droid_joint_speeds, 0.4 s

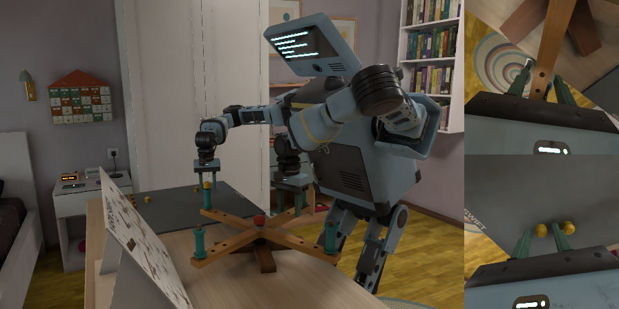R joints 98 78 -88 116 -99 80 -24, 400 -411 27, -1 -1 -100, 89 -45 -1, 42. L joints 138 20 -124 120 -80 58 103, 384 82 73, -1 0 -100, 23 -97 -1, 52. Torso joints 431. Base. Camera 1079 838 482, -53 -82 -22, -84 55 -3

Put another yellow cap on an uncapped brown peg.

[0.13, 0.00, -0.17, 0.00, 0.01, -0.04, 0.01, 0.62, -0.06, -0.02, -0.04, -0.01, -0.08, -0.04, 0.03, 0.53, 0.001, 0.000, 0.000, 0.000]
